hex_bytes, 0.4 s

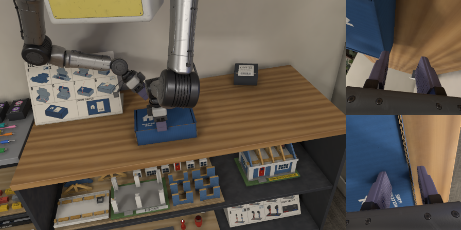R -114 737 987, 0 100 0, 10 0 -99, 45. L -183 702 1178, 59 81 -8, -10 17 98, 45. Base. Camera 824, -5 58 82, 100 9 0

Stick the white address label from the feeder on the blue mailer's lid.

802802745800800800866800800800800800800851800800800
